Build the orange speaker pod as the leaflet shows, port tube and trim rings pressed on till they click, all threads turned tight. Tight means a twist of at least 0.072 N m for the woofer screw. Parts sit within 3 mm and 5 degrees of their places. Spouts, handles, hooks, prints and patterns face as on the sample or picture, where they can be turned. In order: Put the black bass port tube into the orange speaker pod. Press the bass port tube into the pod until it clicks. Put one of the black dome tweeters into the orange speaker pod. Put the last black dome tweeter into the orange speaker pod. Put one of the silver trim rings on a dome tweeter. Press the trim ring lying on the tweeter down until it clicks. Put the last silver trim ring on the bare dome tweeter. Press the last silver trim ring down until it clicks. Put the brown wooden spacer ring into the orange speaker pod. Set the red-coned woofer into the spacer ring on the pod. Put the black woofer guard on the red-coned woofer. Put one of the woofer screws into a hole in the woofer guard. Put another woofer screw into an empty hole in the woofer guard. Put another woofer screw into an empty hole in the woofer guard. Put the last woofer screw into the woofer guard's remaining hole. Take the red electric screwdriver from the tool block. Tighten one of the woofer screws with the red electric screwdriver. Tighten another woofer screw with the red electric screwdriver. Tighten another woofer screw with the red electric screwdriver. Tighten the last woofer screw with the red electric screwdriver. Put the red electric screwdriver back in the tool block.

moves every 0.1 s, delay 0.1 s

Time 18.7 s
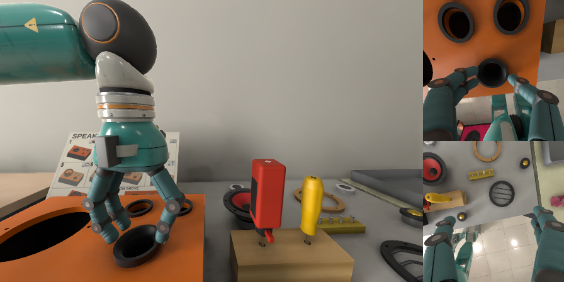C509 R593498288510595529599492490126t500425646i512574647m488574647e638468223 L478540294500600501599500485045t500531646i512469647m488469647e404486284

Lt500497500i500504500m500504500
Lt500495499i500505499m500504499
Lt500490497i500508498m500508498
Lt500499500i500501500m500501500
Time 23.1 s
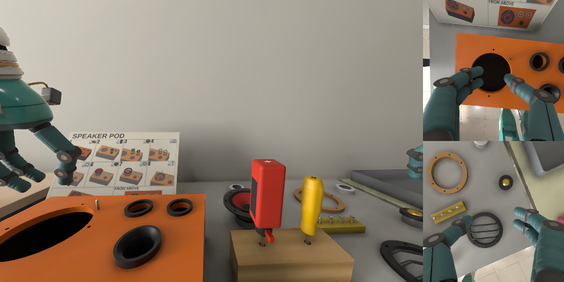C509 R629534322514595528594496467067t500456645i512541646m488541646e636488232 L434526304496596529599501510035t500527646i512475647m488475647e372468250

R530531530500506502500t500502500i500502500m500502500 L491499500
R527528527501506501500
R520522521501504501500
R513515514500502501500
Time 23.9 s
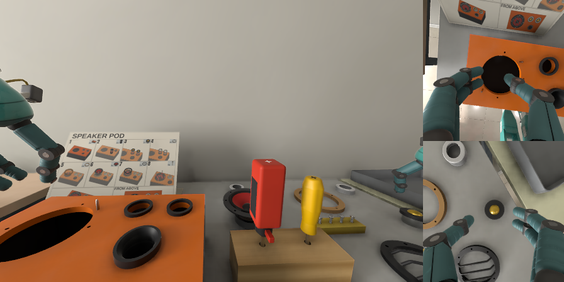C509 R645551337513596526590500457065t500458646i512540647m488540647e625496248 L429525304495595530599501513035t500527646i512475647m488475647e370466245

hold
hold
R501507502
R503515504500501500500
R503522506
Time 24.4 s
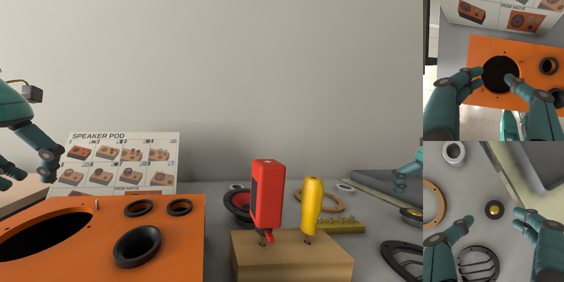C509 R645552338513596526590500457065t500458646i512540647m488540647e625496249 L429525304495595529599501514035t500527646i512475647m488475647e370466245

R504525506
R502525504
R501522501
R501516500
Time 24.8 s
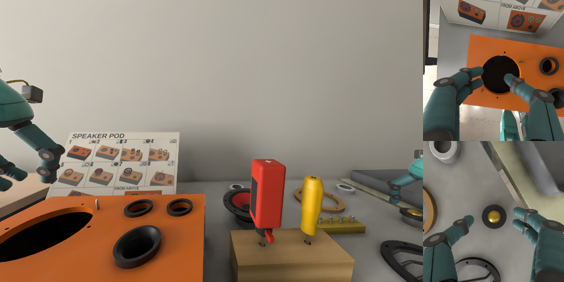C509 R647562340513596526590500456065t500458646i512540647m488540647e621500252 L429525304495595529599501514035t500527646i512475647m488475647e370466245

R500511500
R500505500
hold
hold
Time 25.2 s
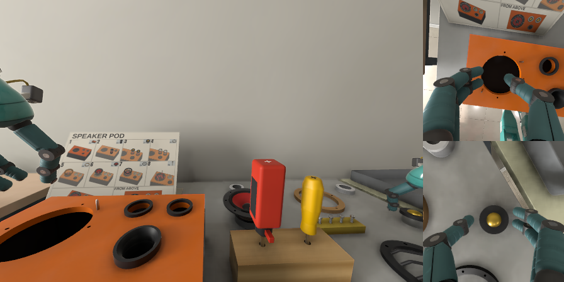C509 R647567340513596526590500456065t500458646i512540647m488540647e620502253 L429525304495595529599501513035t500527646i512475647m488475647e370466245

hold
Rt500508500i500492500m500492500
Rt500512500i500488500m500488500
Rt500512500i500488500m500488500
Rt500512500i500488500m500488500
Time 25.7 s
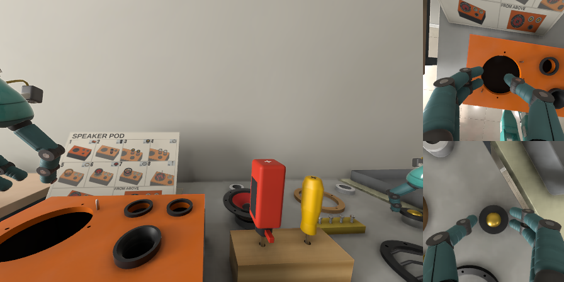C509 R647567340513596526590500456050t500466646i512533647m488533647e620502253 L429525304495595529599501514035t500527646i512475647m488475647e370466245

Rt500501500i500499500m500499500
Rt500506498i500498499m500495499
R500501500t500512496i500494498m500491497
Rt500516495i500490497m500488497
R499495500m500488497
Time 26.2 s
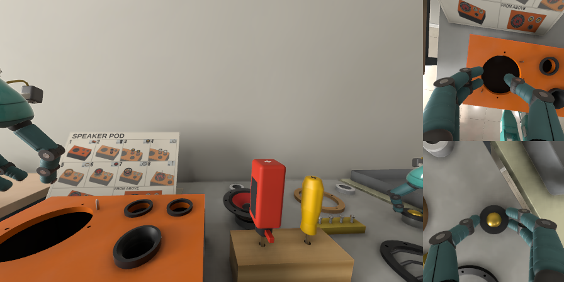C509 R647567340513596526590500456043t500469645i512528646m488531647e620502253 L429525304495595529599501514035t500527646i512475647m488475647e370466245

R496485500t500516496i500490498m500485497
R485478501501498500500
R468478501501495500500i500494499m500483496
R455482501501492500500
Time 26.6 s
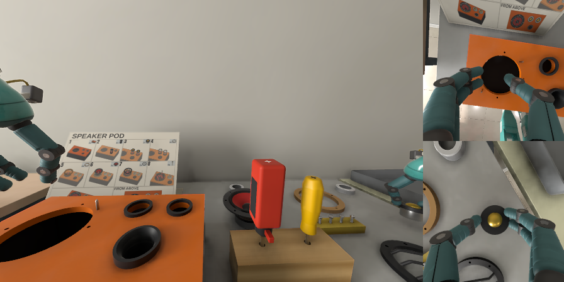C509 R642561340513595527591500458040t500471645i512525646m488532647e622500251 L429525304495595529599501513035t500527646i512475647m488475647e370466245

R449485502501491500500
R448486502501491500500
R447486502501491500500e497503503
R447486502501491500500
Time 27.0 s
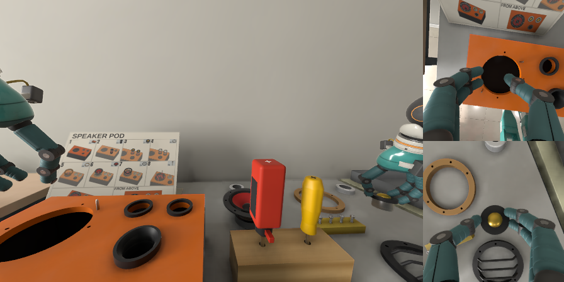C509 R620554341510595531595500470040t500471645i512525646m488532647e624499249 L429525304495595529599501514035t500527646i512475647m488475647e370466245

R447487501501492500500
R447485501502492500500
R446486500501491500500
R446486499501491500500
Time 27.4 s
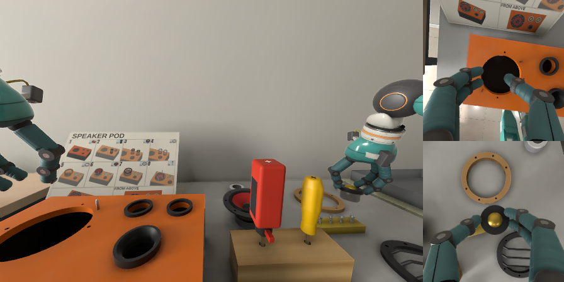C509 R597548341506594534598500482040t500471645i512525646m488532647e622500252 L429525304495595529599501514035t500527646i512475647m488475647e370466245

R447486498500491499500
R448486496500492499500
R447486495500492500500
R447486493500491501500
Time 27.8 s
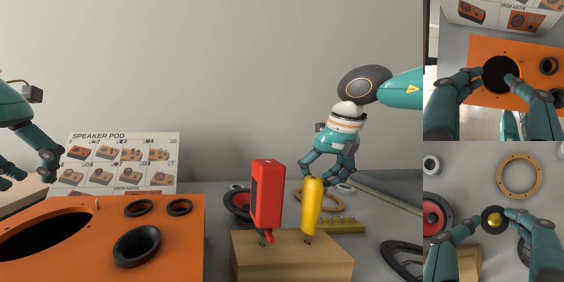C509 R574542340503594535600499495040t500471645i512525646m488532647e616499258 L429525304495595529599501514035t500527646i512475647m488475647e370466245

R448485491500491500500
R449485490500492500500e478500517
R448485489499492500500
R449486487499492500500
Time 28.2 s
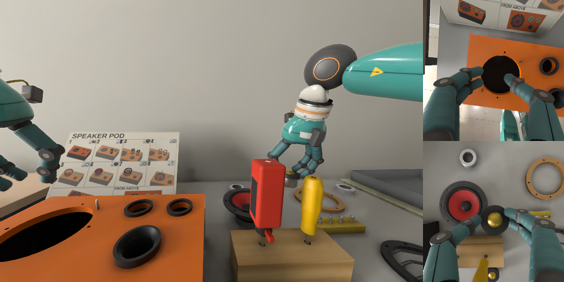C509 R551536337498594535600499508040t500471645i512525646m488532647e607498266 L429525304495595529599501514035t500527646i512475647m488475647e370466245

R449486485499492500500
R450487484499492500500
R450486483499492500500
R450485483498493500500
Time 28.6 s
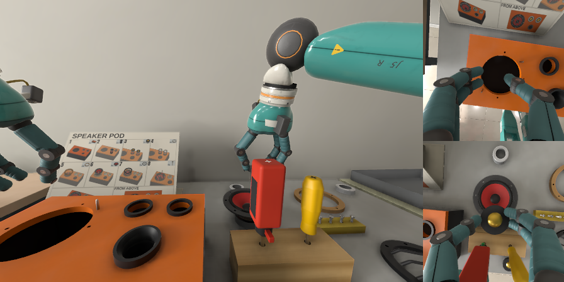C509 R529529330494594534598499520040t500471645i512525646m488532647e596496273 L429525304495595529599501514035t500527646i512475647m488475647e370466245

R450486482498493500500e465494514
R451486482499492500500e464495512
R451486482499492500500e464490511
R452490483498492500500e467481510
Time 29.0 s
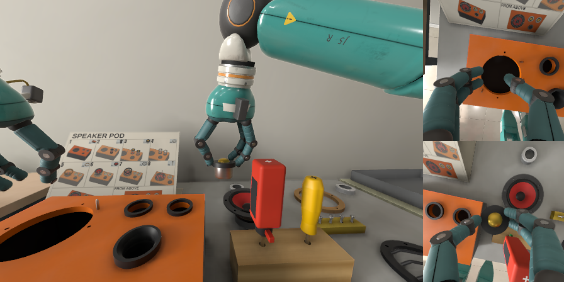C509 R507523322491595531595499531040t500471645i512525646m488532647e581493279 L429525304495595529599501514035t500527646i512475647m488475647e370466245

R455498484498492500500e470484507
R465509488499493501500
R479522492499494501500
R491527497499495500500
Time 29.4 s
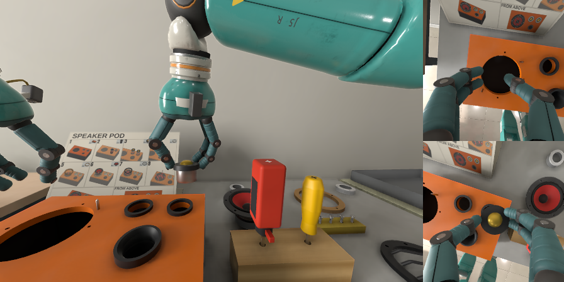C509 R490524316488595528591500541040t500471645i512525646m488532647e568488282 L429525304495595529599501514035t500527646i512475647m488475647e370466245

R497524499499496500500
R499515500
R500507500
hold
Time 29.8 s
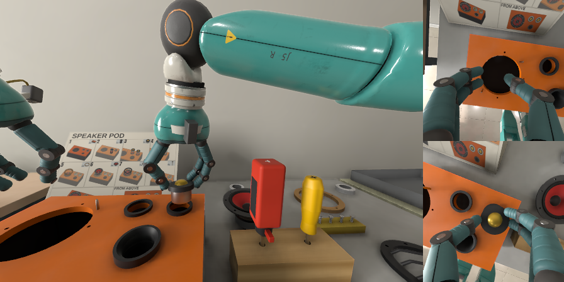C509 R488533315487596526589500545040t500471645i512525646m488532647e567493281 L429525304495595529599501514035t500527646i512475647m488475647e370466245

hold
hold
R500501500502500500500
R499502499506500500500
R498503499508500500500t500513497i500494499m500482495
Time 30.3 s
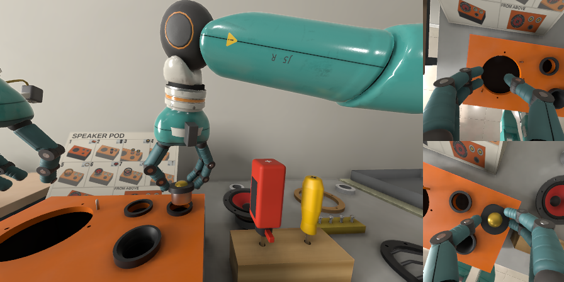C509 R488534316487595528589499545040t500471645i512525646m488532647e567493281 L429525304495595529599501514035t500527646i512475647m488475647e370466245

R497504498509499500500
R498505498508499500500
R499505499506500500500
R500505500
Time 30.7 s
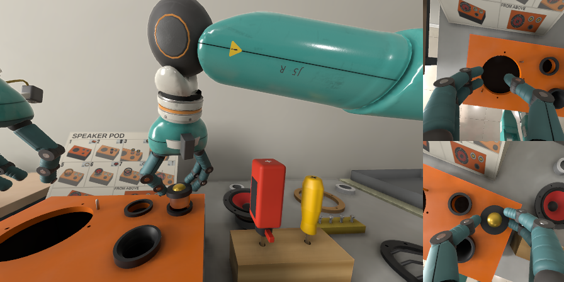C509 R488536315486591540589493545040t500470645i512525646m488531647e568495281 L429525304495595529599501514035t500527646i512475647m488475647e370466245

R500506500
R500506500
R500505500
R500505500
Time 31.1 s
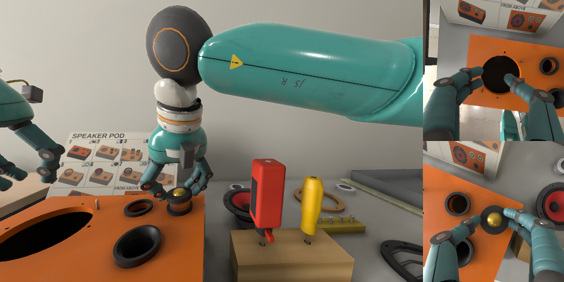C509 R487538315486590541589493545040t500470645i512525646m488531647e569496280 L429525304495595529599501514035t500527646i512475647m488475647e370466245

R500505500
R500506500
R501506500
R501505500
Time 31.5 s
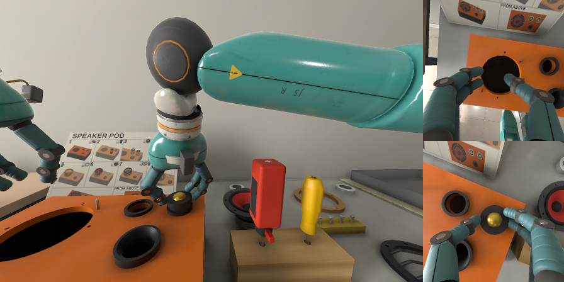C509 R487541315487590541589493545040t500470645i512525646m488531647e569497280 L429525304495595529599501513035t500527646i512475647m488475647e370466245

R500505500
R500505500
R501505500
R501505500
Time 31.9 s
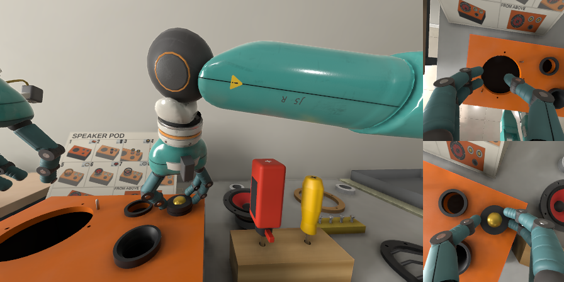C509 R487542315486590541589493545040t500470645i512525646m488531647e569499280 L429525304495595529599501513035t500527646i512475647m488475647e370466245

R500500500500500500500
hold
hold
Rt500515496i500496499
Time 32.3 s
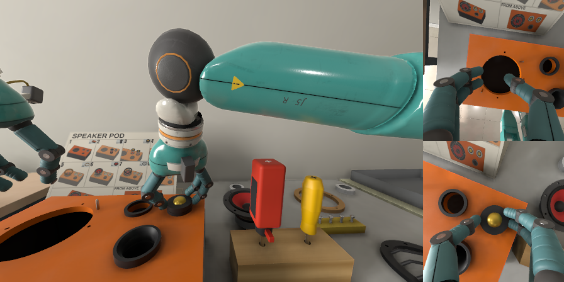C509 R487542315486590541589493545041t500470645i512525646m488531647e569499280 L429525304495595529599501514035t500527646i512475647m488475647e370466245

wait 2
R500500500500500499500t500513497i500496500m500484496
Rt500506499i500498500m500493499
Rt500499500i500501500m500501500
Rt500498500i500502500m500502500
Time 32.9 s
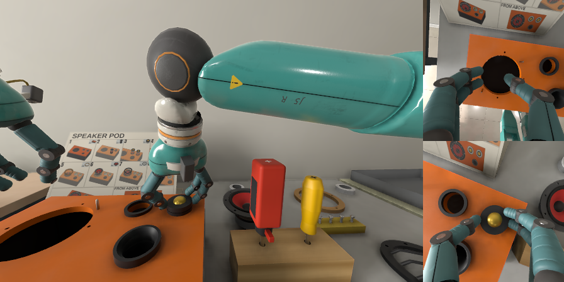C509 R487542315487590541589493545041t500470645i512525646m488532647e569498280 L429525304495595529599501513035t500527646i512475647m488475647e370466245

Rt500497500i500503500m500503500
Rt500496500i500505500m500503500
Rt500491500i500512500m500507500
R500500500t500493500m500505500
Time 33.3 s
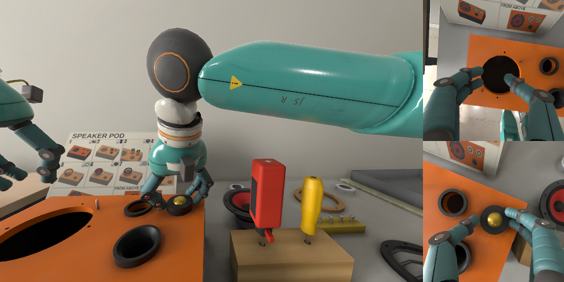C509 R487542315487590541589493545047t500467645i512528646m488535647e569499280 L429525304495595529599501513035t500527646i512475647m488475647e370466245

hold
hold
hold
R500493500i500501501
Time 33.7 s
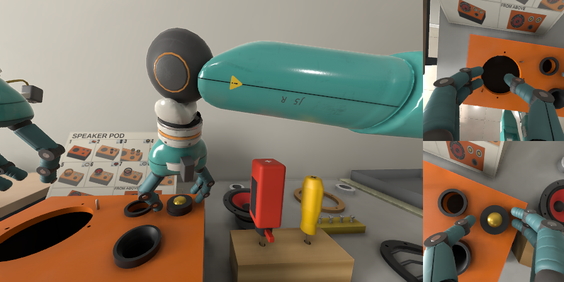C509 R487542315487590541589492545061t500461645i512538646m488539647e569498280 L429525304495595529599501514035t500527646i512475647m488475647e370466245

R500483500499501500500
R500471500498502501500
R500461500497502501500
R500456500497502501500
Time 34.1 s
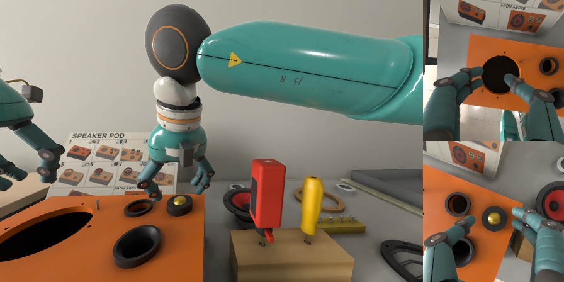C509 R487535315487591540590494544061t500460645i512539647m488539647e568495281 L429525304495595529599501514035t500527646i512475647m488475647e370466245

R500456499497502501500t500498500i500502500m500501500
R505461490496502501500m500502500
R511467480495502502500t500498500
R518482469495503502500e520486498
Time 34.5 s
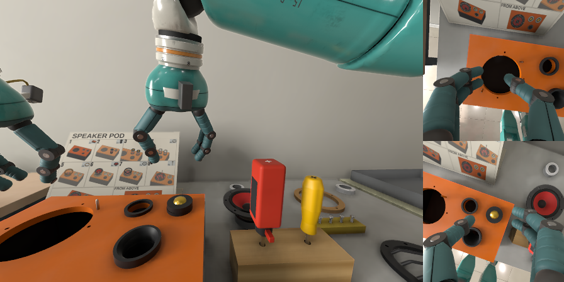C509 R488517314486592536591497541063t500459645i512540647m488540647e567484282 L429525304495595529599501514035t500527646i512475647m488475647e370466245

R523500460495503501500e529485496
R527511456496503501500e532492494
R528515456496502501500
R532516460495503501500
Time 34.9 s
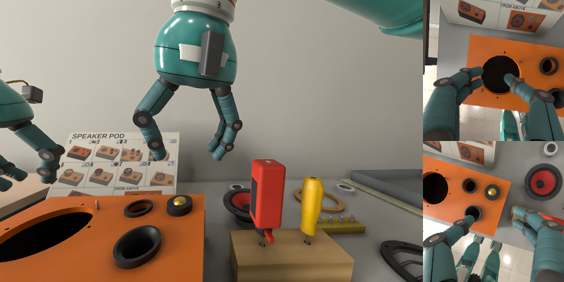C509 R498515298485594531593502538065t500458645i512540647m488541647e578479281 L429526304495595529599501513035t500527646i512475647m488475647e370466245

R536517465495503500500
R541518472496504499500
R545518479497504498500
R549517488498504498500
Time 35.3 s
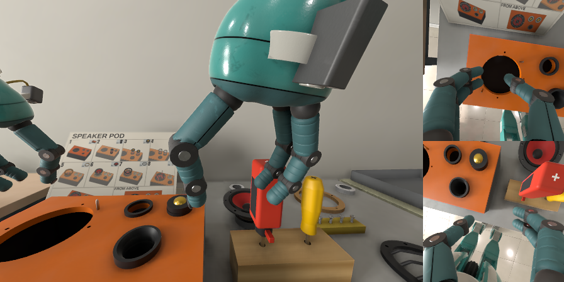C509 R513521283486595527594505533065t500458645i512540647m488541647e593484276 L429526304495595529599501513035t500527646i512475647m488475647e370466245

R550515495498504497500
R550515500498504497500
R550516503498504497500
R546521504499505497500
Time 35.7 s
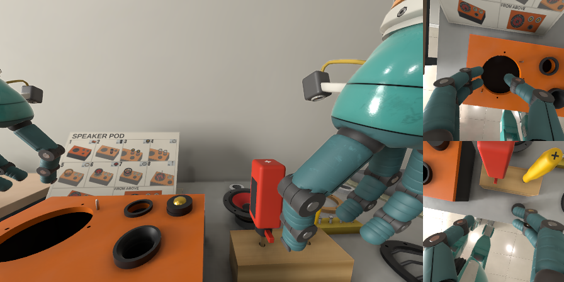C509 R534528279491596525596502527065t500458645i512540647m488541647e613487263 L429525304495595529599501513035t500527646i512475647m488475647e370466245

R538528504499504497500
R527535503499503497500
R515539502500503497500e507523486
R506534501500502498500e501523493
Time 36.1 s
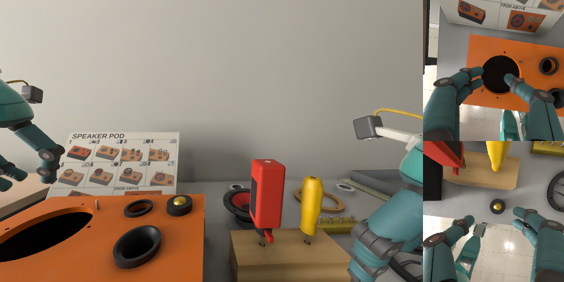C509 R551540281496597523598499521065t500458645i512540647m488541647e626491249 L429525304495595529599501513035t500527646i512475647m488475647e370466245

R502525501500502499500
R500513501
hold
hold
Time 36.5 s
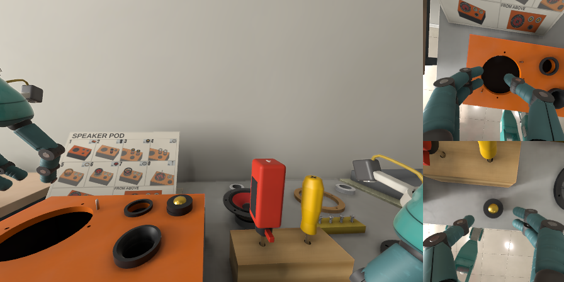C509 R553551281498597523598497519065t500458645i512540647m488541647e626498247 L429525304495595529599501513035t500527646i512475647m488475647e370466245

R500507502
R500515504500500501500
R500521505500500502500
R500524506501500502500
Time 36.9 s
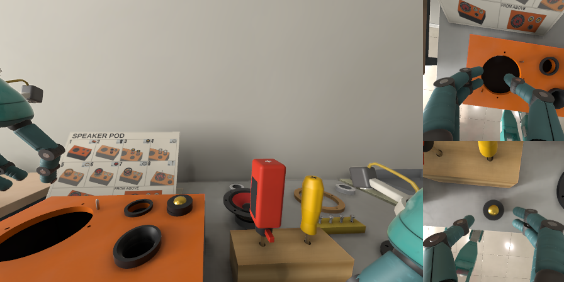C509 R553554282498597523598498519065t500458645i512540647m488541647e626500246 L429525304495595529599501513035t500527646i512475647m488475647e370466245

R500524504
R500520502500500501500
R500514501
R500511500
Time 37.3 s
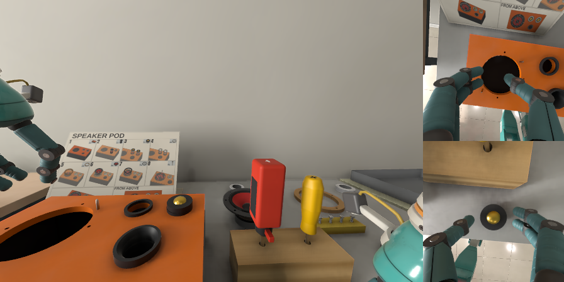C509 R553564284496597524598500519065t500458645i512540647m488541647e626505244 L429525304495595529599501514035t500527646i512475647m488475647e370466245

hold
hold
R500500500
hold
Rt500504500i500496500m500496500
